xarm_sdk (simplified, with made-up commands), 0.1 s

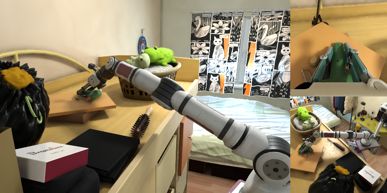R 323 -881 87, 24 -78 -58, -96 -29 -2, 32. Camera 916 145 402, -68 -67 -29, -70 72 -1
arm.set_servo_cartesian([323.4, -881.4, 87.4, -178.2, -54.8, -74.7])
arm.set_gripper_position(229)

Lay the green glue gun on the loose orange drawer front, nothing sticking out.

arm.set_servo_cartesian([323.8, -881.4, 87.4, -178.1, -54.7, -74.9])
arm.set_gripper_position(358)
